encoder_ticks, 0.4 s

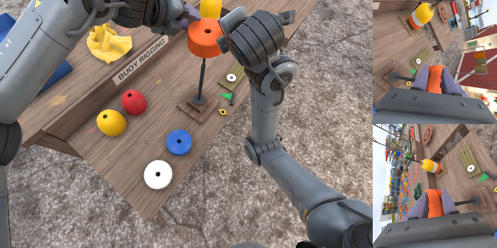R joints 38 8 -8 125 -25 -111 -80, 571 -243 1109, 80 -25 -55, -60 -38 -70, 33. L joints 94 10 -74 71 -50 1 -36, 646 -155 1110, 37 -75 -55, -28 -66 70, 33. Torso joints 312. Base. Head -16 67. Camera 216 -16 1420, 37 -11 -92, -28 -96 0
2481,2138,1962,3472,1761,781,1141,33,3120,2167,1201,2852,1475,2063,1644,33,312,0,0,2048,1861,2813

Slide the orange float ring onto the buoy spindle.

2429,2165,1948,3483,1757,837,1184,32,3082,2172,1195,2876,1505,2053,1634,32,312,0,0,2048,1861,2813
